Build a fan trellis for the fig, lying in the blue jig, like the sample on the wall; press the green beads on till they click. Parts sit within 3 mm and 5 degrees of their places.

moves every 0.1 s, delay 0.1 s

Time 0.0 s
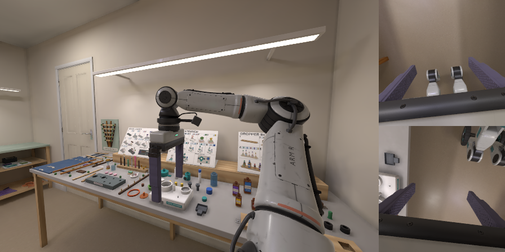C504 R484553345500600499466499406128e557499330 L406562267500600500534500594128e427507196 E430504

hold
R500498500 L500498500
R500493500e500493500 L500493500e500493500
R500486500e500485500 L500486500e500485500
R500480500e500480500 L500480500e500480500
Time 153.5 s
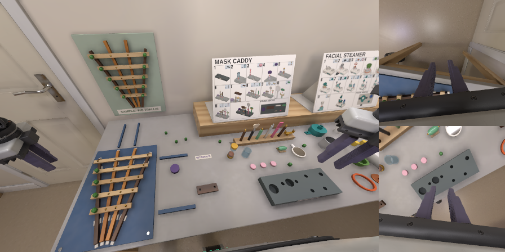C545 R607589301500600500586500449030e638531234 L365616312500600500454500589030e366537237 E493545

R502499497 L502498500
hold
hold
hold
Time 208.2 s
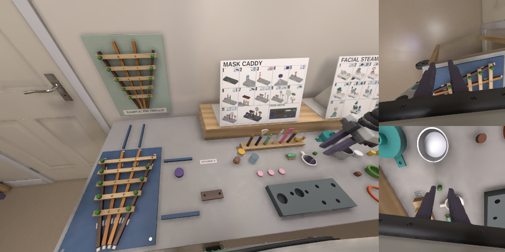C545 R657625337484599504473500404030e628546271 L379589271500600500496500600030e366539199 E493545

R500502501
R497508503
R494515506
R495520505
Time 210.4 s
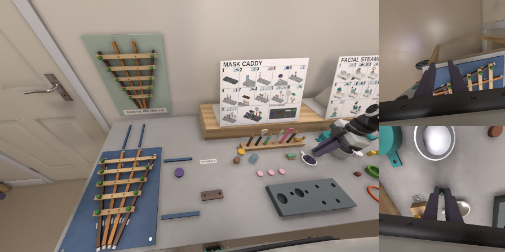C545 R655634338485599504473500404014e626550273 L379589271500600500496500600030e366539199 E493545

hold
R502489500
R501477499
R492465495
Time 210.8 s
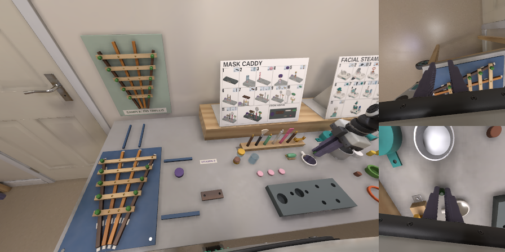C545 R655629338485599504473500404014e627548272 L379589271500600500496500600030e366539199 E493545

R480460491
R465468487
R452480483500500501500
R444490481
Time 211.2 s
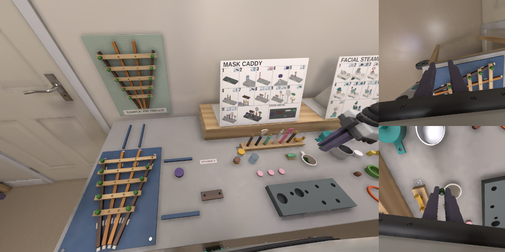C545 R644617334486599504473501404014e635540256 L379589271500600500496500600030e366539199 E493545

R439495480
R437498480
R436500480
R436501480
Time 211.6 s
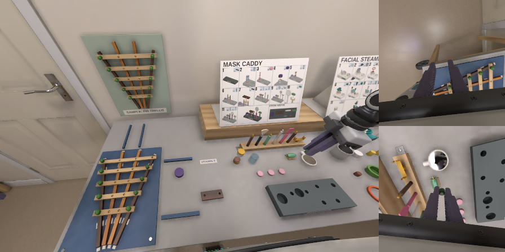C545 R618614325486599505473501404014e637536247 L379589271500600500496500600030e366539199 E493545

R437501481
R436501481
R435501481
R436500484
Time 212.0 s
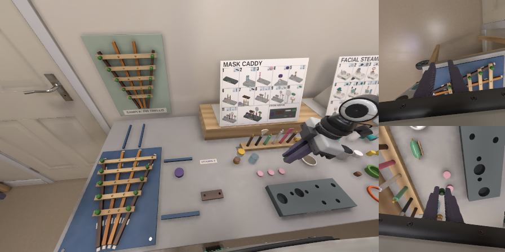C545 R591614317486599505472501404014e637537249 L379589271500600500496500600030e366539199 E493545

R436500487e493511530
R435500490e489512538
R435500494500500501500
R435500498
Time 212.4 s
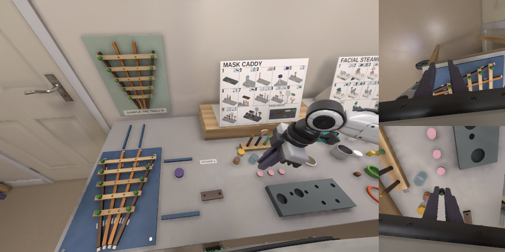C545 R563614311486599504473500404014e631543266 L379589271500600500496500600030e366539199 E493545

R435500501
R435500505
R436500509e452513551
R436500511500500501500e447509546
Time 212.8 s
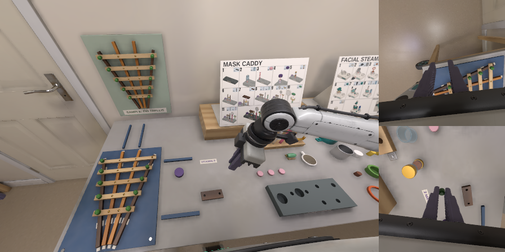C545 R534614312486599504473500404014e613551290 L379589271500600500496500600030e366539199 E493545

R436500513e445508539
R436500514e442507533
R436500515e441504527
R436500515
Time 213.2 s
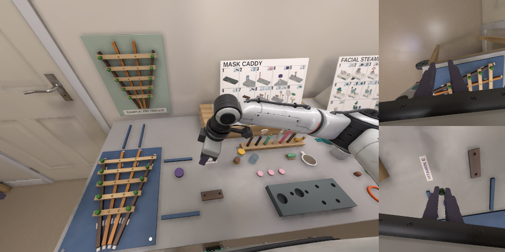C545 R506614318486599503473499404014e586553305 L379589271500600500496500600030e366539199 E493545

R437500515
R437502515
R437503515
R440508514
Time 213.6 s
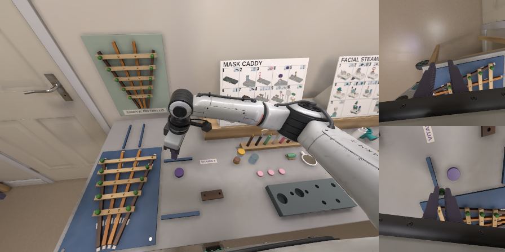C545 R478615324486599503473499404014e558554310 L379589271500600500496500600030e366539199 E493545

R445513513
R461518510
R481520506
R495515503e497504498
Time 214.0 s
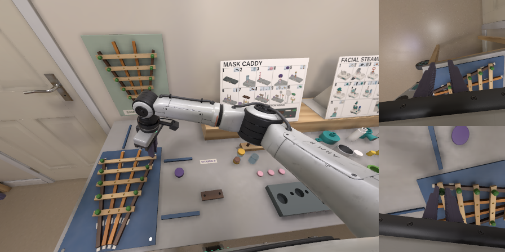C545 R458621328486599504473500404014e540556306 L379589271500600500496500600030e366539199 E493545

R500507502
hold
hold
hold
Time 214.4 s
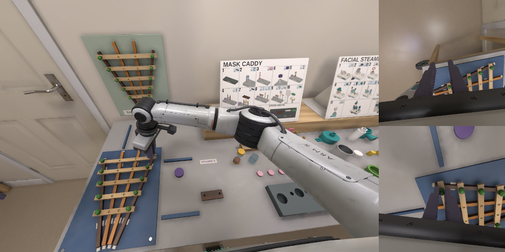C545 R457624329485599504473500404014e540556306 L379589271500600500496500600030e366539199 E493545

hold
R500501501
R500502501
R500503500
R500503500
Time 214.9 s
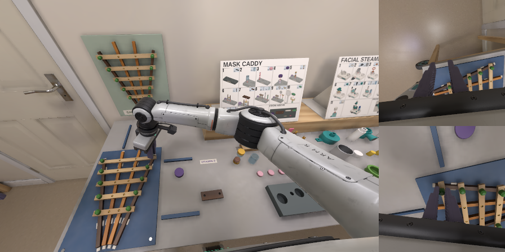C545 R457625329485599504473500404014e540556306 L379589271500600500496500600030e366539199 E493545

R500504500
R500505500
R500504500
R501503500
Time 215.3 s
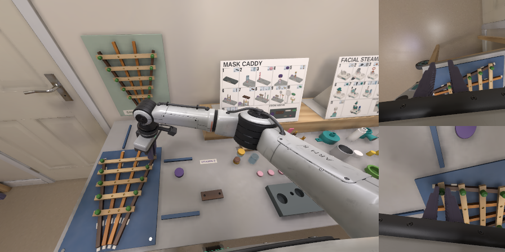C545 R457626329485599504473500404014e540557306 L379589271500600500496500600030e366539199 E493545

hold
R500501500
hold
hold
R500503500
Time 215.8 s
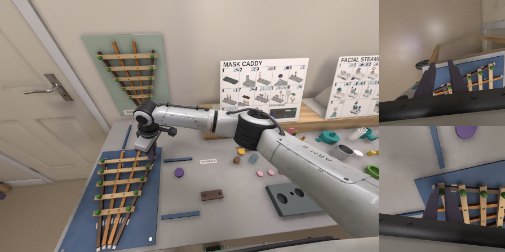C545 R457627329485599504473500404014e540557306 L379589271500600500496500600030e366539199 E493545

R500505500
R501506500
R501507500
hold
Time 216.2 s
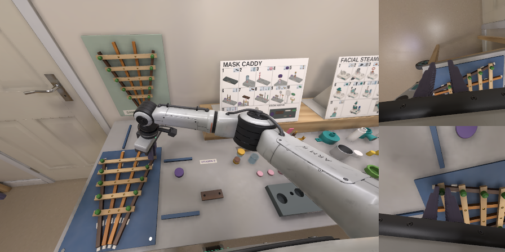C545 R457627329485599505473500404014e540558306 L379589271500600500496500600030e366539199 E493545

R501506500
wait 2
R501503500
R501501500
R501499500
R501497500
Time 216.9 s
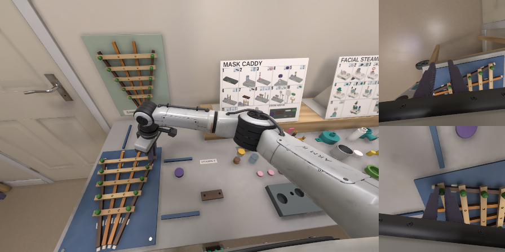C545 R457627329485599504473500404014e540558306 L379589271500600500496500600030e366539199 E493545

hold
hold
hold
R501501500
R501502500500500500516
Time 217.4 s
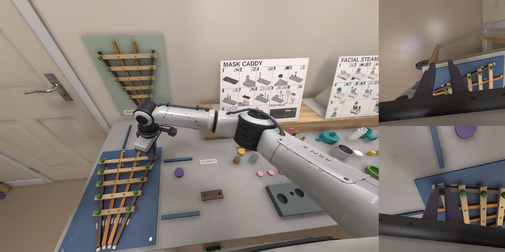C545 R457627329485599504473500404014e540558306 L379589271500600500496500600030e366539199 E493545

hold
hold
hold
hold
